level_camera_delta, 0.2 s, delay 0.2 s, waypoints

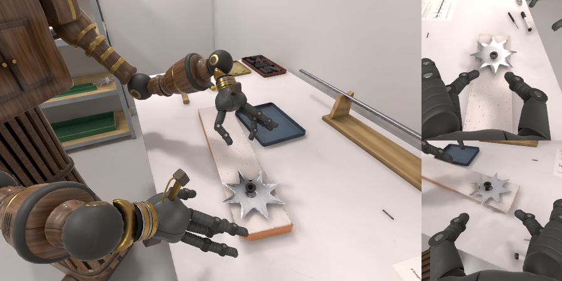R -28 425 305, 61 57 54, 67 -2 -74, 86, tips 0 -53 145, 23 102 129, 0 51 147, -23 102 129. L 68 415 534, 21 65 -73, -97 6 -22, 46, tips 0 33 145, 23 -100 132, 0 -31 146, -23 -102 129. Camera 571, -2 62 78, 100 4 0

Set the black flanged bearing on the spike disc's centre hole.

R498500499500500500499t500500500i500500500m500500500r500500500 L498500499500500500500t500500500i500497497m500500500r500500500
